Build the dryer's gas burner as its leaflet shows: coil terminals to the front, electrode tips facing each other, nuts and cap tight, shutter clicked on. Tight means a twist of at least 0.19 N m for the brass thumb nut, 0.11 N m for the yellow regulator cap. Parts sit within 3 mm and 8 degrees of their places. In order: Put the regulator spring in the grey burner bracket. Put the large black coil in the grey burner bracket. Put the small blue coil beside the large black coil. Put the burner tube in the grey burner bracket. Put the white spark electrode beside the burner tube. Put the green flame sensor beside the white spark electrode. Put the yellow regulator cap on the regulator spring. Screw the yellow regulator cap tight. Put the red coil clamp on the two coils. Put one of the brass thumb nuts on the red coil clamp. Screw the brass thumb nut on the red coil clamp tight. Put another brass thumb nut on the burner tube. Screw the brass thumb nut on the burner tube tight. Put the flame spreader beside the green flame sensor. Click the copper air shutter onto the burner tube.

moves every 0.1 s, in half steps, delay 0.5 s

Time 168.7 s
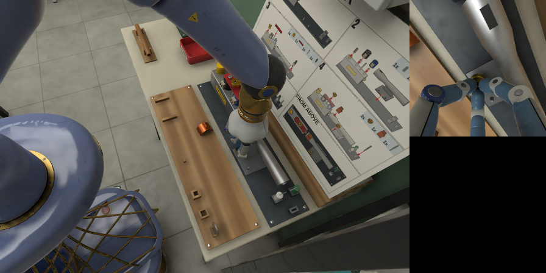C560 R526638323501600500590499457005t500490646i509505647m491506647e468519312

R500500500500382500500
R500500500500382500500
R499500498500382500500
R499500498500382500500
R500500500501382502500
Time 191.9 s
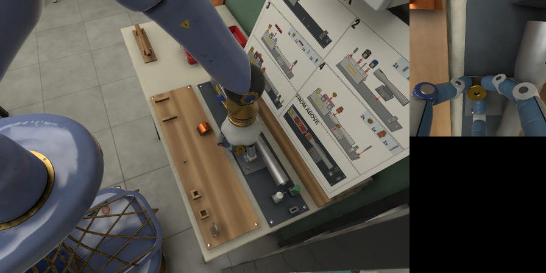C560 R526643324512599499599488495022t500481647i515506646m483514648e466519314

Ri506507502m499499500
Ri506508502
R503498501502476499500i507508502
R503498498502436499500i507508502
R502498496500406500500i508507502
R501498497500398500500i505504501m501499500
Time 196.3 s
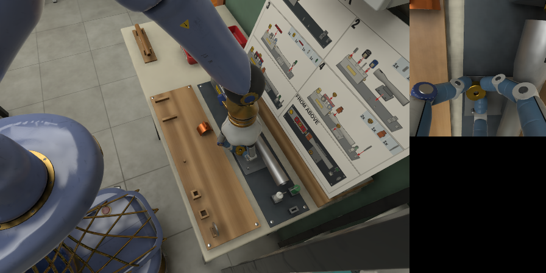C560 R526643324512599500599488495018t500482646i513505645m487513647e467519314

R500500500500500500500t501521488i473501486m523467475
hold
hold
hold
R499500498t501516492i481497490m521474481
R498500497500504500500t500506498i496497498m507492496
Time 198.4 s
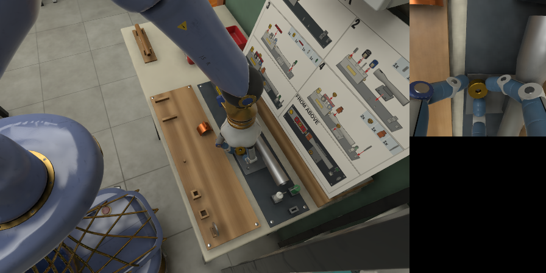C560 R526643323513599501599487498028t500478646i516511645m480514647e466519313

Rt500505500m505496499
Rt500502499i499500500m503498499
Rt500512494i485492493m515491491
Rt500521488i473485484m527484481
Rt500528483i468482476m534480472
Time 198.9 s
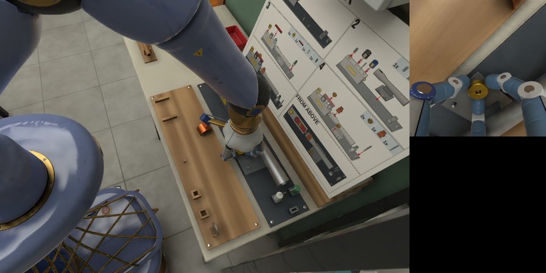C560 R526643323510599508577488563025t500480647i519510646m483510647e471519300

R498498501502502499500t500522488i476487484m528483480
R498498501502520499500t500519490i479489487m524485483
R499498503500538500500t500520489i478488486m525483482
R499498503500548500500t500522487i474487482m528481478
R499498503500550500500t500525485i470487479m529478475
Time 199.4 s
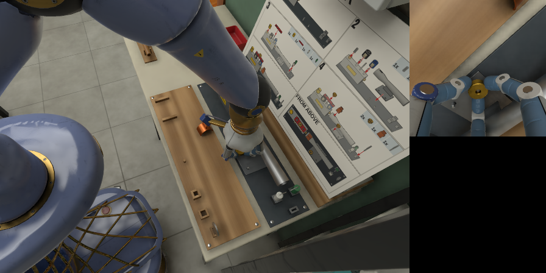C560 R526643323509599508577488562019t500483646i515508645m486509646e471519300

R499498503499552498500t500526484i468488478m530476473
R501498502499548498500t500523486i471491482m527475476
R500496500500532500500t500524486i470493482m526472475
Rt500525485i468494480m526469473
Ri467495480m525468473
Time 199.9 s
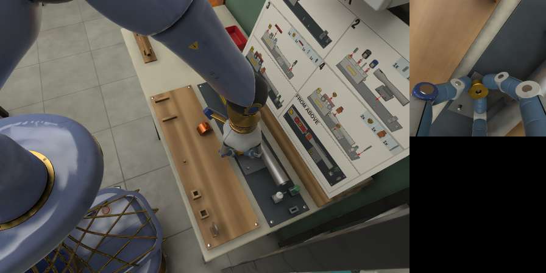C560 R526643323511599505592487536019t500483646i516505644m488513646e469518305

Ri467496480m525467472
hold
Ri467498481m524466473
hold
R502494499i467499481m523465472
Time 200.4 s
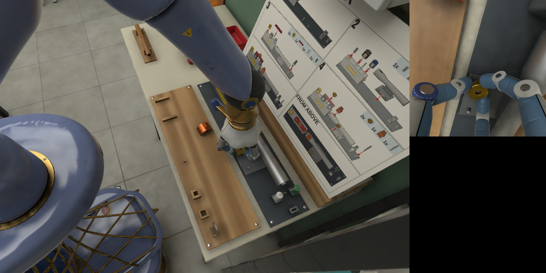C560 R526643323512599502598488515018t500484645i516502644m489515646e468519310

hold
R501494497i467500481m523464471
hold
Rt501525485i465501480m528470472
Rt500511495i484494492m513497494
Rt500494503i505496501m494522510
Rt500492503i508497502m493522510
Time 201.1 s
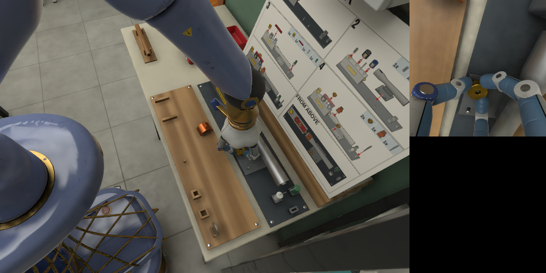C560 R526643323512599502598488515018t500484645i516503644m487513646e468518310

Rt500493502i506500501m493523509
Rt500496500i503500499m494520507
Rt500496500i501501499m493518506
Rm496511502
Rt500498500m497505501
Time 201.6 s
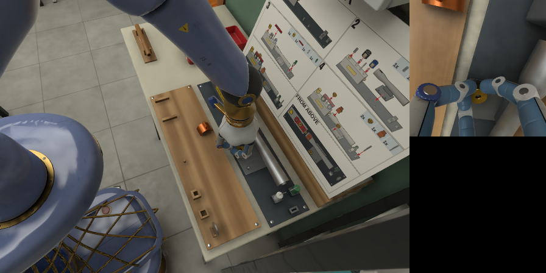C560 R525642324512599502598488514014t500486644i514505644m488488639e467518310

R498488497t500501500i495504500m506499498
R496464493497498499500t500508497i487499496m515492493
R487448470496494501500t500516493i479493490m524486487
R477450436492490503500t500521489i475487483m527484481
R470460407489488505500t500515492i483491488m518490488
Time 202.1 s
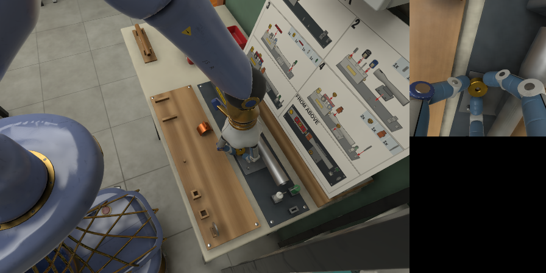C560 R526643323512599502598487514027t500479645i521505645m480510647e467518310

R465470396486486504500t500491505i507506506m491506506
R462476393486486504500t500490506i510508507m488508507
R461480391489488505500
R461484391489488505500
R463490395487488506500m497502502
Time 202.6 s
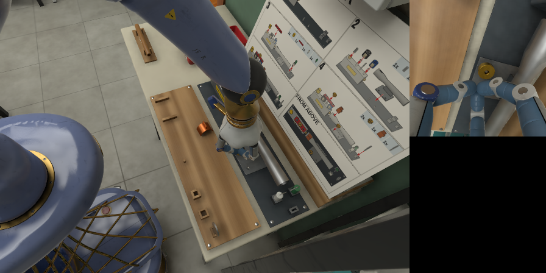C560 R523633314512599499597489519000t500491641i507502639m496501639e460510304

R469498410489488505500
R476508432492490506500
R487510458493494504500
R493506483
hold
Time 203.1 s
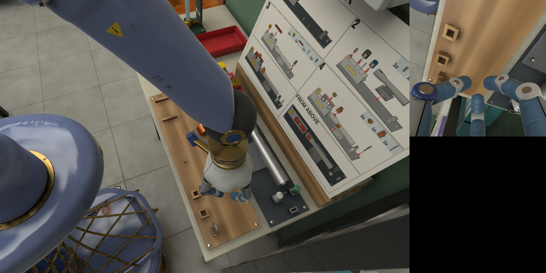C560 R513627285509599490595494532021t500481646i516509646m485509646e454503294

R500500500
hold
hold
hold
R498502501
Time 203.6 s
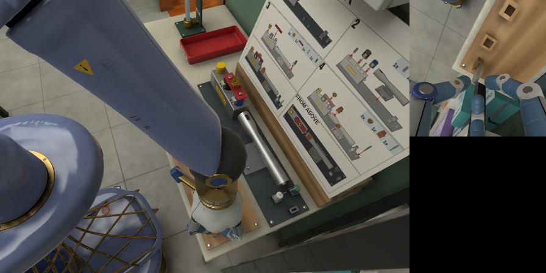C560 R509629273507599485593499538022t500481647i516509646m484509647e454503291

hold
R501502502
hold
R500500500
R500502500
R500514500496500505500
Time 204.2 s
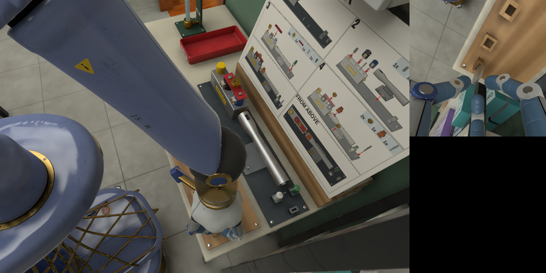C560 R509629273507599485593499538022t500481647i517509646m484509647e454504291

R503528501495500511500
R503534501496500508500
R500532500t500503500i498499500m503498500
R498518501t500505500i496498500m505497499
R500506500t500505500
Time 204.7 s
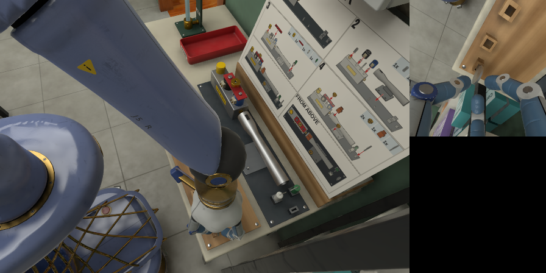C560 R509629273507599485593499538022t500481647i517509646m484509647e455504292

Rt500505500i496498500m505497500
Rt500505500i496498500m504498500
Rt500505500i496498500m504498500
Rt500505500i496498500m505497500
Rt500500499i496497500m500499500
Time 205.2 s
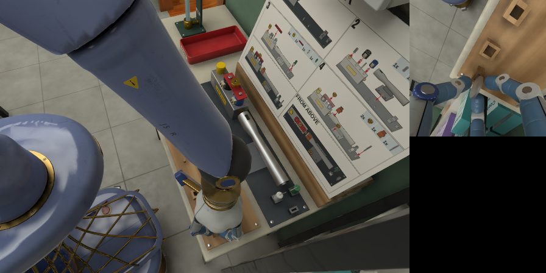C560 R509637273502598482593505537016t500485647i515508646m487508647e461509294

Ri496497500
Rt500499499i495496499
Ri497497499m501499499
Rt500509496i491494494m511493494
Rt500517491i483489487m521488486
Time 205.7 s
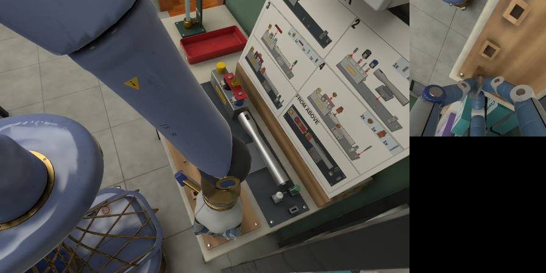C560 R509637273502598482593505538006t500490647i510507647m492506647e461509294

Rt500523487i476486480m526485480
R500496500t500521487
R500478500500496500500
R507460503502488499500
R527458508503458498500
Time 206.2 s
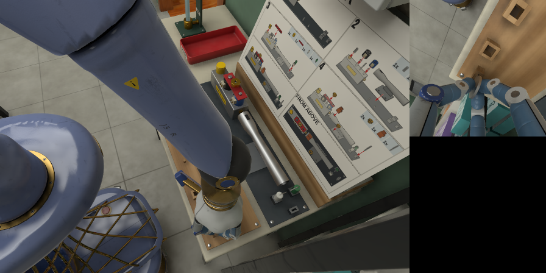C560 R509637273502598482593505538001t500489646i506504646m493504646e461509294

R555468514503428498500
R581482521502410496500
R596492525500404493500
R603498528498402489500
R605502528494402487500
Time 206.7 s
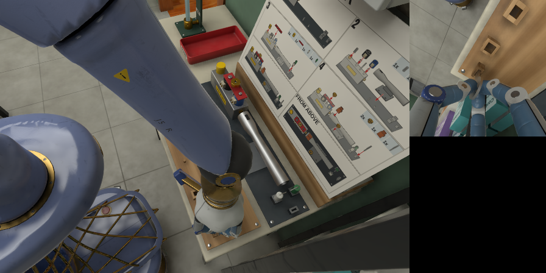C560 R510631273504598483590504544000t500491646i505504646m495504645e457505292

R604506527491406487500
R597508527489410483500
R577510521490426485500
R553512515491446487500
R527514508494470492500
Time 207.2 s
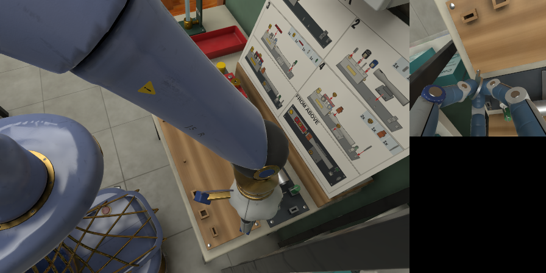C560 R533628280520598492529502596000t500491646i505504646m495504645e464511282

R509514503
R501510502
hold
hold
R499498498
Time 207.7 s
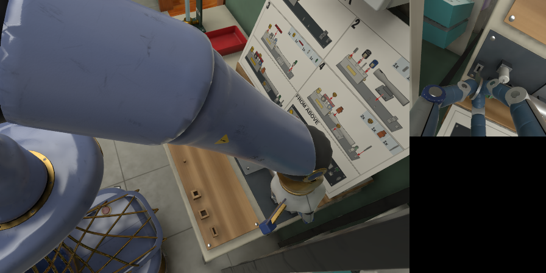C560 R553630285533595500465511593000t500491646i505504646m495504645e471519275

R499500498
R499504498
R499508498503502501500
R499510498
R499510498
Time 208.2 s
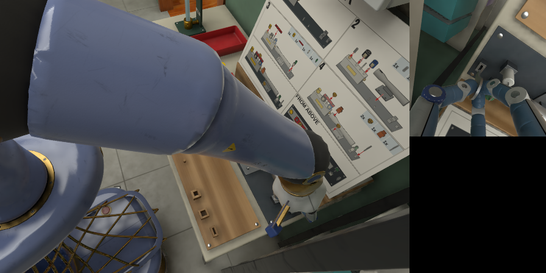C560 R554632286534594501464512592000t500491646i505504646m495504645e472520275

R500508500501500502500
R500506500
R498504501
R496502501
R496500501
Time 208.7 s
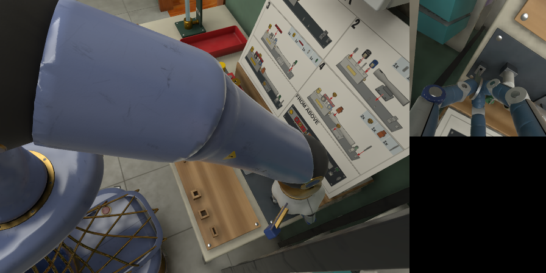C560 R554634285533594502465511593000t500491646i505504646m495504645e472521274

R497500499501500504500
R503502501502500513500
R509502499503500519500
R511502498504500521500
R509502499506500520500
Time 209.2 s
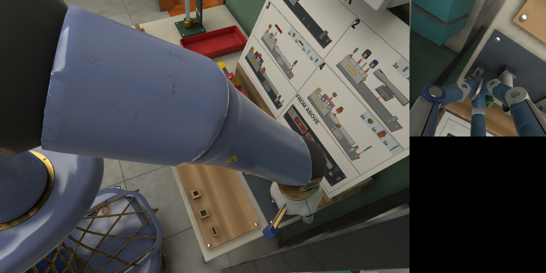C560 R553635285533594502465510593000t500491646i505504646m495504645e473522274

R506506498
R503510498
R502510499500500500500
R500510500
R500508500
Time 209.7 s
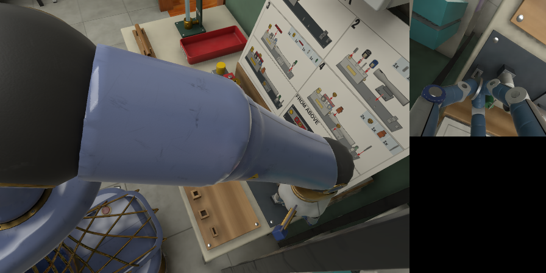C560 R554635285518598505464502593000t500491646i505504646m495504645e477528270

hold
hold
Rt500510495i488492492m513492492
Rt500499500i499500500m501500500
Ri501500500m499500500
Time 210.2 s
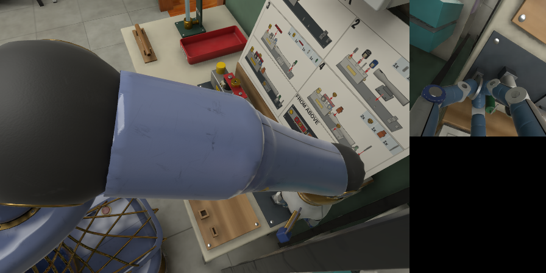C560 R555638285517598506464501593000t500491646i505504646m495504645e478531270

Rt500499500i501501500m499501500
Rt500499499i501501499m499501499
Rt500498499i502501499m498501499
Rt500495500i505502500m495502500
Rt500495501i506502501m495502501
Rt500497501i505502501m495502501
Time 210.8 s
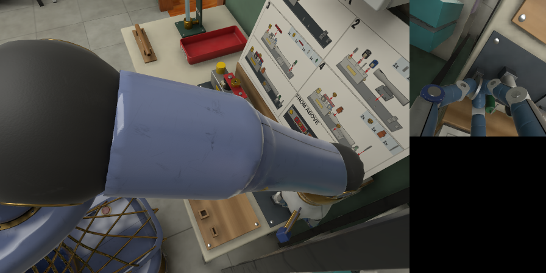C560 R555638285517598506464501593003t500489646i507505647m493505646e478531270

Rt500500501
R500486500t500501500
R500466500i501500500
R489454512502512503500t500497500i503502500m497501500
R467456537504534507500
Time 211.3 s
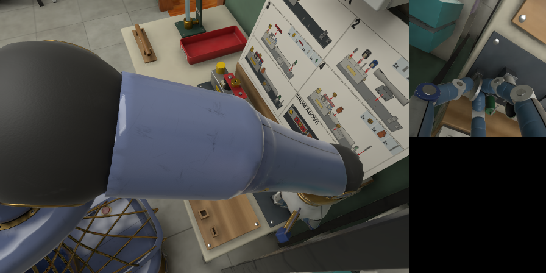C560 R555638285516598506464501593012t500484646i511507646m489507646e478531270

R448468559506550508500
R437482571504554509500
R433492576504554509500i501500500
R429498578504552509500
R429500578504552509500
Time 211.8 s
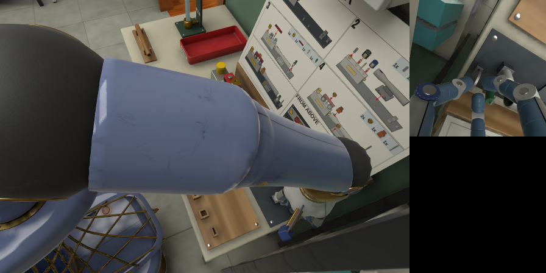C560 R553631287516599506470499595018t500483647i514509647m485509646e475525272

R429502578503550508500
R431504577501550509500
R431504577501550509500
R431506577501550509500
R431506577500552507500
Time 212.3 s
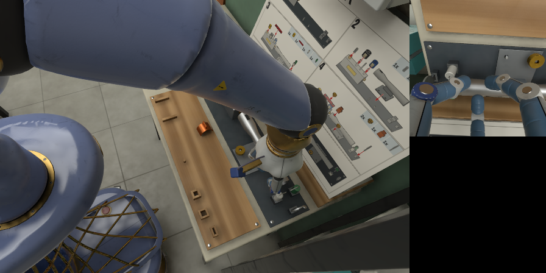C560 R538628303511599504513495599022t500481647i516510647m484509646e469516284

R432508574500552507500
R437512571500550507500
R448516559500544507500
R463518542501536504500
R477514523499524503500
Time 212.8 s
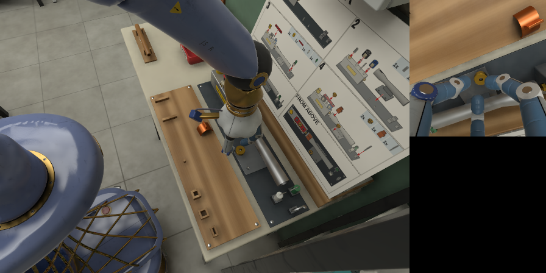C560 R520629324506600502556495583022t500481647i517510647m484509646e462510300

R489508509
hold
R502500499
hold
hold
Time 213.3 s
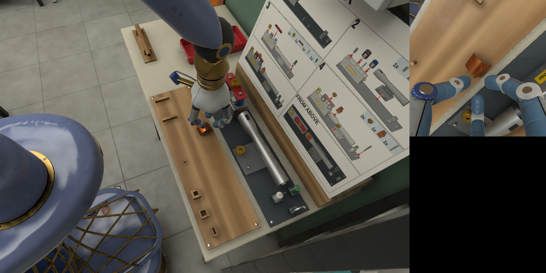C560 R504633340501600500586499551022t500481647i517510647m484509646e457510314

R500510500500504500500
R498520501500508500500
R500524500
R500522500
hold
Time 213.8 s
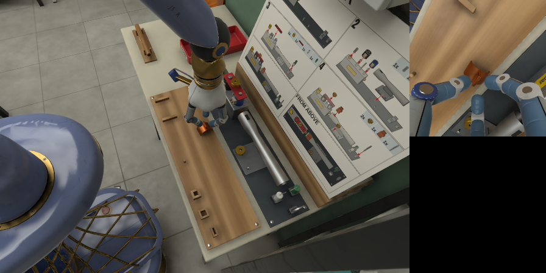C560 R503634341500600500587500549022t500481647i517510647m484509646e457510314

R500504500
hold
Rt500506500i496497500m504498500
R500500500
Rt500506500i495497500m504498500
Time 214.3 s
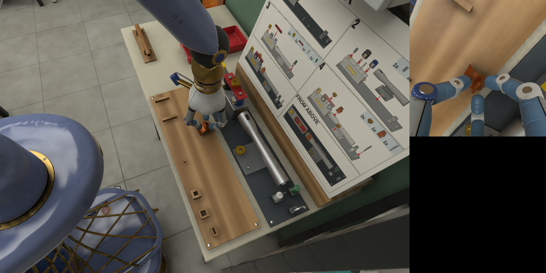C560 R503639341500600500589500546022t500481647i517510647m484509646e459513316

Rt500506500i495498500m504498500
Rt500505500i495498500m504498500
Rt500506500i495497500m504498500
Rt500502499i498499499m501499499
Rt500508495i492494494m508495495
Rt500514492i485490489m514490490
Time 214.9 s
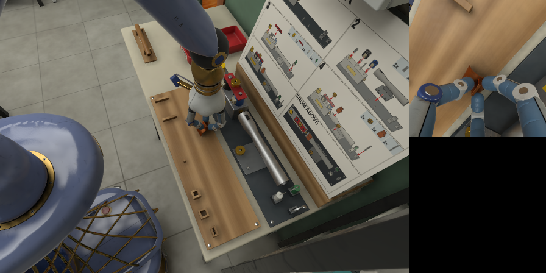C560 R503639341500600500589500546013t500487647i513507647m487508647e459513316

Rt500517490i482487487m518488487
R500488500m514488489
R503468501500502500500t500517490i486488489m513489490
R517448501501504502500
R540436502499506503500i487488490
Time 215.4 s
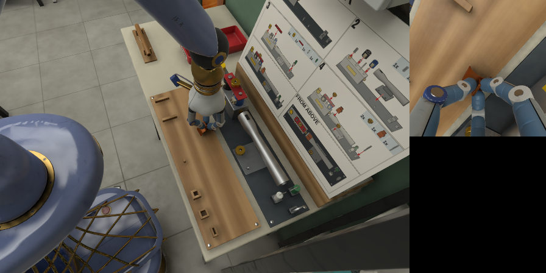C560 R503639341500600500589500546004t500490647i508506646m492506646e459513316

R564440506499506503500
R580452509498506504500i487487490m512488491
R590468510498506504500
R592480508499506503500
R577496507500506500500
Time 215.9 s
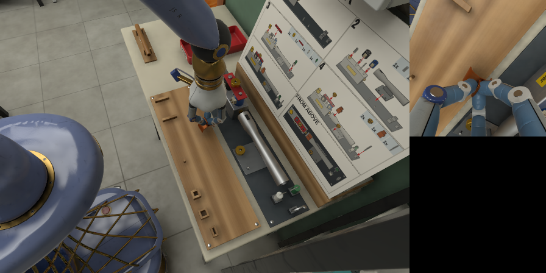C560 R506631341500600500590500545001t500491646i506505645m494506644e457510313

R551510504500504500500
R528520503500504500500i488486490m511487491
R511520502
R503514501
hold
